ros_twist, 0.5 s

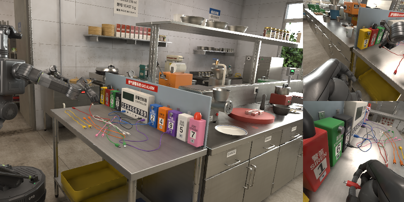R 537 -432 54, 38 -18 -91, -43 -90 0, 1, tips 19 34 106, 20 56 108, 6 45 63, -10 43 56, -22 42 51. L 572 -18 136, -47 -47 -74, -71 71 0, 13, tips 15 -27 124, 15 -66 125, 6 -44 74, -10 -41 66, -21 -39 59. Base. Camera -1033 -1684 526, 88 42 -21, 44 -90 6

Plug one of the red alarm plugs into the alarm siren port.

right_twist: {linear: {x: 0.003, y: 0.001, z: -0.002}, angular: {x: 0.00, y: 0.00, z: 0.00}}
right_gripper: {position: 0.000}
right_thumb: {thumb_x: 0.000, thumb_y: 0.000, thumb_z: 0.000}
right_index: {index_x: 0.000, index_y: 0.000, index_z: 0.000}
right_middle: {middle_x: 0.000, middle_y: 0.000, middle_z: 0.000}
right_ring: {ring_x: 0.000, ring_y: 0.000, ring_z: 0.000}
right_little: {little_x: 0.000, little_y: 0.000, little_z: 0.000}
left_twist: {linear: {x: 0.003, y: 0.000, z: -0.002}, angular: {x: 0.00, y: 0.00, z: 0.00}}
left_gripper: {position: 0.013}
left_thumb: {thumb_x: 0.000, thumb_y: 0.000, thumb_z: 0.000}
left_index: {index_x: 0.000, index_y: 0.000, index_z: 0.000}
left_middle: {middle_x: 0.000, middle_y: 0.000, middle_z: 0.000}
left_ring: {ring_x: 0.000, ring_y: 0.000, ring_z: 0.000}
left_little: {little_x: 0.000, little_y: 0.000, little_z: 0.000}
cmd_vel: {linear: {x: 0.001, y: 0.000}, angular: {z: 0.000}}
